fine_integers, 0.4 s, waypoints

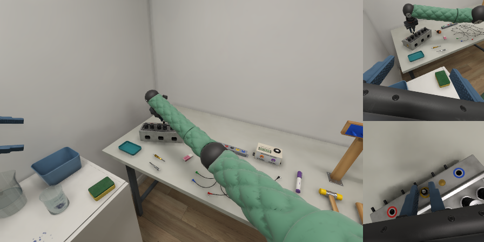R 1090 -96 94, 29 -30 -91, -58 -81 8, 21. L 687 417 328, 45 -81 -39, -88 -33 -33, 110. Camera 152 -13 636, 84 -18 -51, -21 -98 1
109010,-9584,9372,27528,-8520,5599,2088,68733,41672,32836,17677,-15349,14647,11000

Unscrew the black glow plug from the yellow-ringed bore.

108871,-9424,8704,24670,-12007,4904,2088,68721,41669,32849,17678,-15359,14659,11000
